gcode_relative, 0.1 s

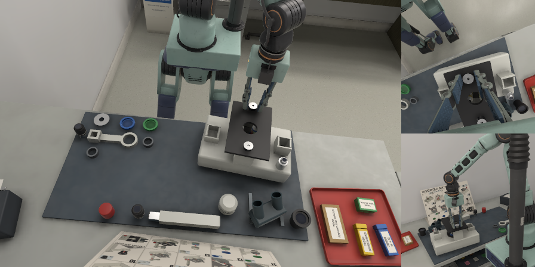R 338 202 184, 0 0 -100, 12 99 0, 33. Base. Camera 862 56 767, -56 -1 -83, -9 99 5

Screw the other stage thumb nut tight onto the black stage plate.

G91 G1 X0.0 Y0.0 Z0.0 A0.0 B0.0 C1.2 S19.6
